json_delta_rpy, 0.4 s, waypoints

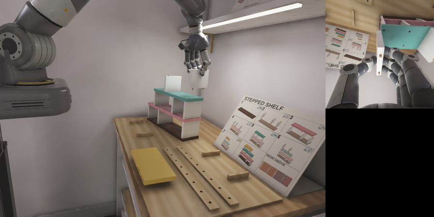R 742 41 374, 30 6 -95, -6 100 5, 8, tips 0 -18 175, 30 13 178, 0 13 178, -30 14 178. Base. Camera 122 -715 419, 48 84 -25, 88 -48 6

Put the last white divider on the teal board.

{"arm": {"position": {"x": -0.7, "y": 9.9, "z": -13.9}, "rotation": {"roll": 0.7, "pitch": 0.0, "yaw": 0.0}, "grip": 0.00, "thumb": {"thumb_x": 0.0, "thumb_y": 28.1, "thumb_z": -13.9}, "index": {"index_x": 0.0, "index_y": -15.2, "index_z": -6.2}, "middle": {"middle_x": 0.0, "middle_y": -15.2, "middle_z": -5.9}, "ring": {"ring_x": 0.0, "ring_y": -15.0, "ring_z": -6.0}}, "base": {"forward": -0.1, "left": 0.0, "turn_left": 0.0}}
